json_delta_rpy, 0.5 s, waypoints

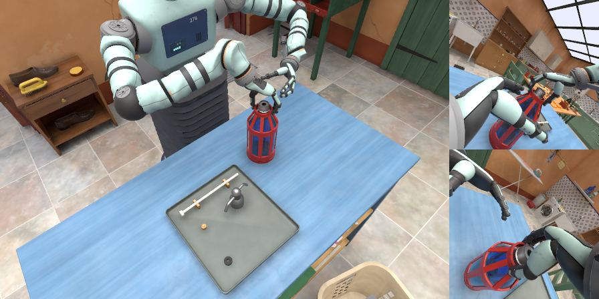R 512 3 218, 2 -1 -100, 82 57 1, 47, tips 13 10 105, 18 69 105, 4 70 105. L 454 99 221, -9 -99 -9, -100 9 0, 81, tips 13 10 103, 18 -89 104, 3 -90 105. Base. Camera 965 -459 812, -52 35 -78, 61 79 -6

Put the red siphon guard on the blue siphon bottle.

{"right": {"position": {"x": 0.7, "y": -0.3, "z": -11.4}, "rotation": {"roll": -0.2, "pitch": 0.3, "yaw": 0.0}, "grip": 0.41, "thumb": {"thumb_x": 3.0, "thumb_y": 37.7, "thumb_z": -11.8}, "index": {"index_x": -1.1, "index_y": -25.7, "index_z": -5.9}, "middle": {"middle_x": 0.7, "middle_y": -15.8, "middle_z": -3.2}}, "left": {"position": {"x": 0.6, "y": 0.1, "z": -0.4}, "rotation": {"roll": 0.0, "pitch": 0.1, "yaw": 0.0}, "thumb": {"thumb_x": -0.1, "thumb_y": 0.0, "thumb_z": 0.0}, "index": {"index_x": 0.1, "index_y": 0.0, "index_z": 0.0}}, "base": {"forward": -0.1, "left": 0.1, "turn_left": 0.0}}
